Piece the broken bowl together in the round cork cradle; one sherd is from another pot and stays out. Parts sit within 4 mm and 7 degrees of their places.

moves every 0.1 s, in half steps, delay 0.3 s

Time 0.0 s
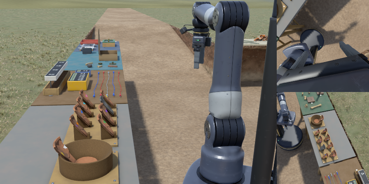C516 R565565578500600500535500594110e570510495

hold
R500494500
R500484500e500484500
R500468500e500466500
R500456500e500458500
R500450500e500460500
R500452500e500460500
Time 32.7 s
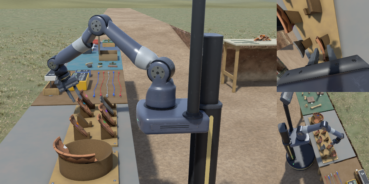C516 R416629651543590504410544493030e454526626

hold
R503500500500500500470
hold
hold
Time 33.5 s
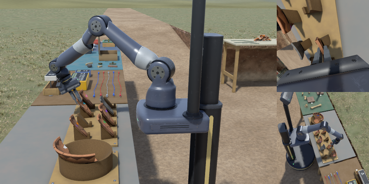C516 R418631651544590504410544493009e454527626

hold
R500484500
R500466494
R503448477
R505438456501504499500
R508446428501510499500
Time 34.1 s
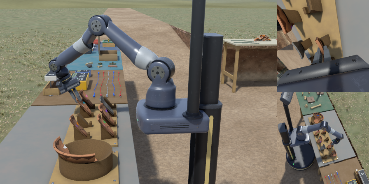C516 R417629651543590504410543493008e454526626

R511460408500516500500
R511470397500520500500
R512478393499522499500
R512486393499522499500
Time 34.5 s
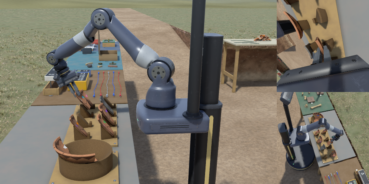C516 R418618639544590502410544498008e458518620

R512490393500524500500
R512494393500524500500
R512496390499524501500
R512498390497524500500
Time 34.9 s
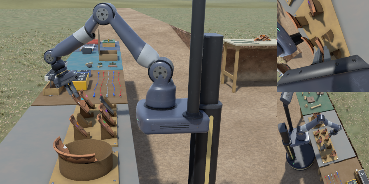C516 R421614616544590495411544512008e461512610

R512498393499522499500
R514498394500522500500
R512498393499524501500
R512498395499524501500
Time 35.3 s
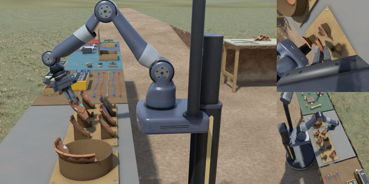C516 R423614592542590487414544527008e464509601

R512498393500524500500
R514500394499522499500
R514500394497522500500
R514506397499522501500
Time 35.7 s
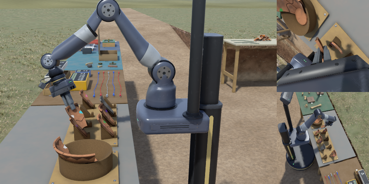C516 R426614568539590480420543542008e466507591

R512514401500520500500
R509532424500516500500
R506546452499510501500
R506544477
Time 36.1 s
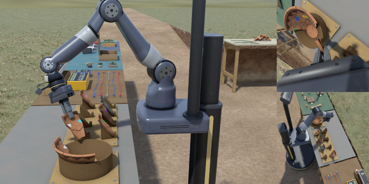C516 R429615545535590474428543555008e469507582

R503532494
R501516501500502500500
hold
hold
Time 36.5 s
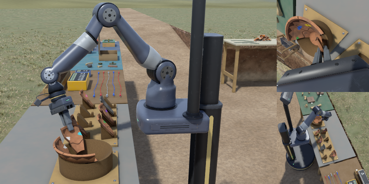C516 R430624535533590472432544559008e466512575

hold
R499500504
R497502506497500500500
R496504507
R496506507497498500500
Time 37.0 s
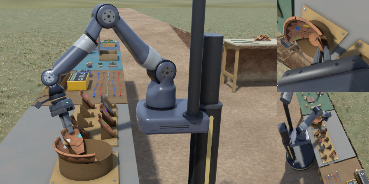C516 R430625535533590472432543559008e465513575

R496508504
R499508501
R499508501
R500508500
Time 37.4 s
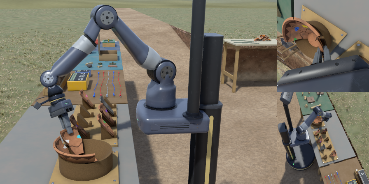C516 R429627536533589470432545558008e464514575

R500508500
R500508500
R500506500
R500506500
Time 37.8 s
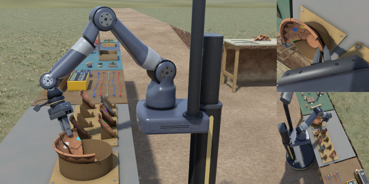C516 R428629536533590470432545558008e462516575

R501504501500500500522
R501502501
hold
hold
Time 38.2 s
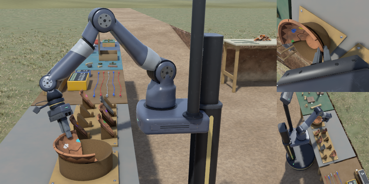C516 R428631535533589470432545558009e461517574

hold
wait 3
R497484506
R494468511
R497452525499498501500
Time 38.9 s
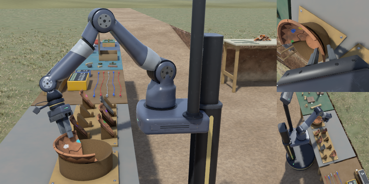C516 R428631535533590470432545558030e461517574

R502446545499494501500
R512454569501486501500
R522466591503476503500
R527478599503470503500
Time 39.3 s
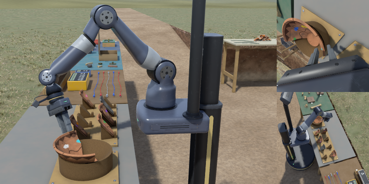C516 R427624539533590470431544557030e463514577

R529484601501468501500
R529490604501468501500
R529492604501468501500
R529494604503468500500
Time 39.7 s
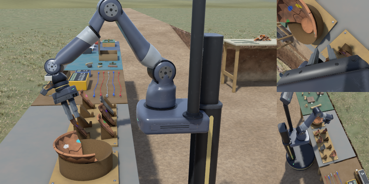C516 R431617558536591478421542544030e468507585

R529496604503468500500
R529498604501468499500
R529502604501468499500
R526506603503468497500
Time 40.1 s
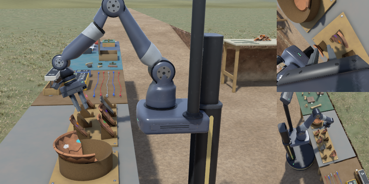C516 R437616581539591488412541525030e472503593

R526510601501468496500
R525514591500474497500
R522518577500480497500
R514522551501488499500
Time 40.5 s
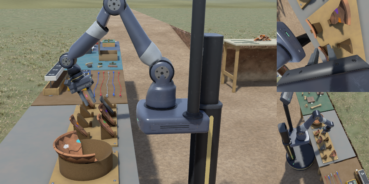C516 R443617603542591498409542504030e474501601

R510522527
R506514511
hold
hold
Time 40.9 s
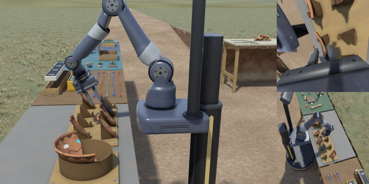C516 R446621617544590503410544493030e472502608

hold
hold
hold
R501500499
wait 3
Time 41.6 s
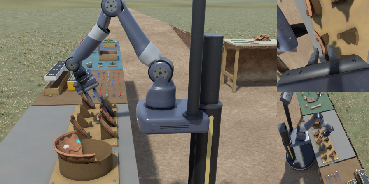C516 R447622618544590504410544493030e472503608

R510514502
R516530502
R518534502
R518532502
R516526502
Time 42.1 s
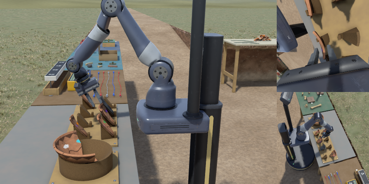C516 R448625618544590504410544493030e471503609

R510516502
R504506501
R503502500
hold
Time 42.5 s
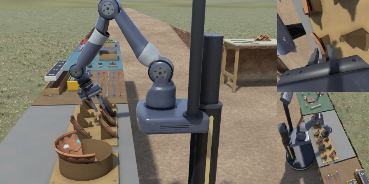C516 R451631618544590504410544493030e468506609

R500498500500500500470
R500498500
hold
hold
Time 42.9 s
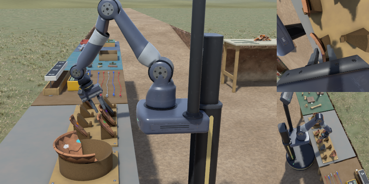C516 R451632618544590504410544493029e467507610

hold
hold
hold
hold
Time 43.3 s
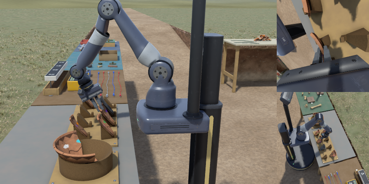C516 R451632618544590504411544493009e467507610

R500484500
R500464500
R501436496500506500500
R500418486500514500500
R497416469500528500500
R496426450500542500500
R496442436499550499500
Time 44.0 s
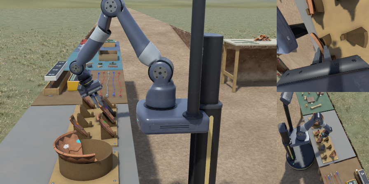C516 R451624618543590503410544494009e473502609

R495458426499552499500
R495472421500552500500
R498480418500550500500
R499486417499552499500
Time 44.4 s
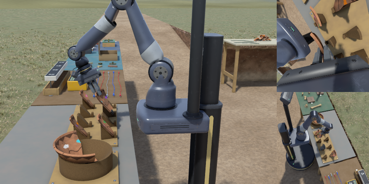C516 R450608608542590490412543520009e484495606

R499492417499552499500
R498496415500552500500
R499500414500550500500
R501506412500550500500
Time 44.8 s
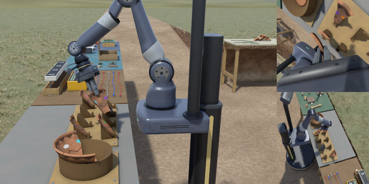C516 R450603590536590475426544552009e489492602

R504512412500552500500
R505518414499552501500
R504526415499552501500
R504540421500550500500
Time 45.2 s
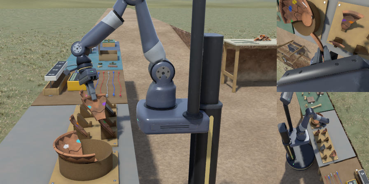C516 R449603571524590464451544576009e494491597

R504552429500548500500
R505564448499542501500
R506568466499532501500
R504556484501518501500
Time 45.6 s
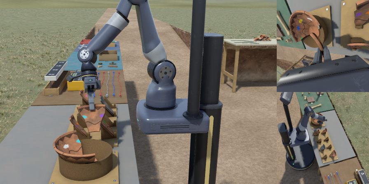C516 R450609552509590457483544588009e495490591

R503540497
R501520501
hold
hold
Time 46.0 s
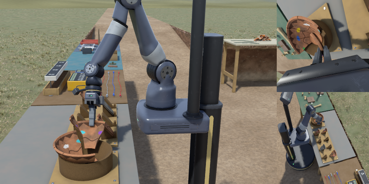C516 R451623543498590456505544590009e487495584

hold
hold
R501500504
R500502506499500499500
R499506507497500500500
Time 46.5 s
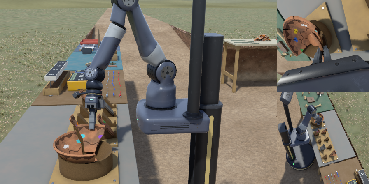C516 R451625543497590457505543590009e485496582

R497508506
R499508504
R499508501
R499508501
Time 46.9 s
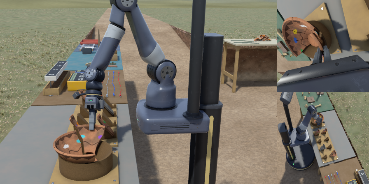C516 R450627544497590456505544589009e484497583

R499508501
R499508501
R499508501
R500508503
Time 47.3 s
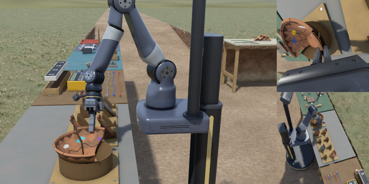C516 R450629544497590456505544589009e481498582

R500506503
R500504503499500499521
hold
R501500501
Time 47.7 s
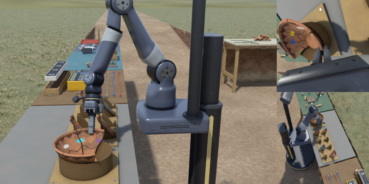C516 R449631544497590456505544589009e479500581

hold
hold
hold
hold
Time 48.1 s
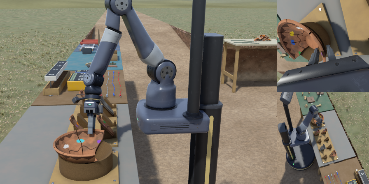C516 R449631544498589455505545589030e478500581

hold
R501484507
R500466514
R496452521503492503500
R488448525510480504500
R483460528516468504500
R476474529518460504500
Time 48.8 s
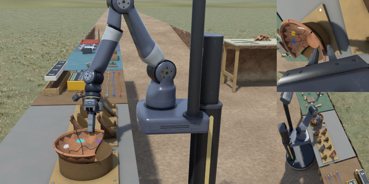C516 R449628545498589455505545589030e481498583

R473484529518458504500
R476488529520456503500
R476490529518454502500
R473492529517454500500
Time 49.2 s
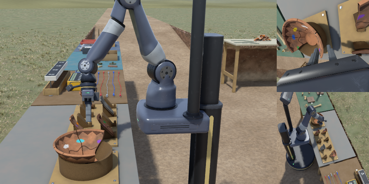C516 R446619551503594465484535592030e487494587

R474494531517454497500
R476496529516454496500
R473496529514452494500
R474496531514452492500
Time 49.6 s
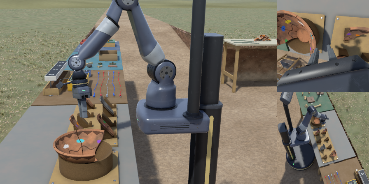C516 R440617557511597481452522585030e484496586

R474498531513454490500
R474498531511454489500
R474500531510454487500
R474500531510456485500
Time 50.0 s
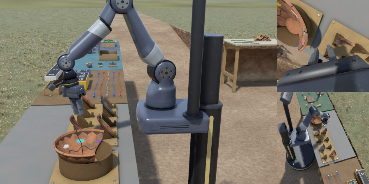C516 R434616564520598498426517565030e479499584

R474502531509456483500
R474504531507456482500
R474506531507456479500
R476508529506458477500
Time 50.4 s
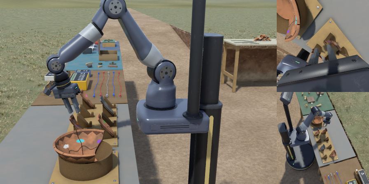C516 R428616570527595514410521537030e471505582

R479512527504464479500
R483514525504470482500
R487518521503480489500
R493520515501488493500
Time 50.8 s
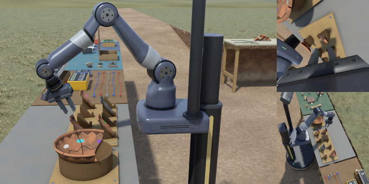C516 R422618577535589529406534508030e463513580

R498514510
hold
hold
hold
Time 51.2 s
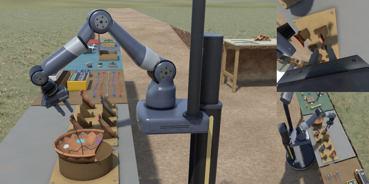C516 R418622581539584537410544493030e458519579

hold
R510514504
R517528506
R520532506
R517530503
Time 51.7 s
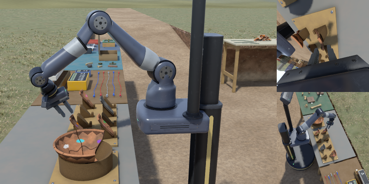C516 R419624582539584537411544493030e457520579

R516524502
R510516502
hold
R504500501
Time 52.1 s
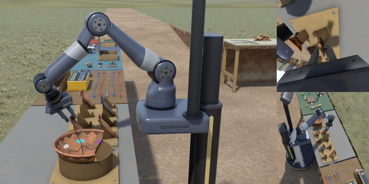C516 R422630582539584537411544493030e456521578

R504498501499500501470
hold
hold
hold
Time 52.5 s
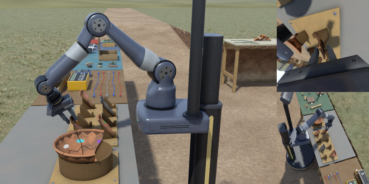C516 R423631582539584537411544493030e456522578

hold
hold
hold
hold
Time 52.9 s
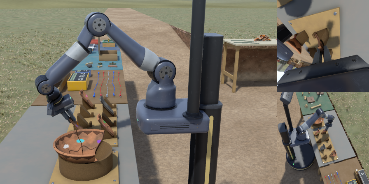C516 R423631582538585537410544493009e456521578

R501482501
R501464501
R503440500500508500500
R507426499501520499500
R511428494501534499500
R517442492500544500500
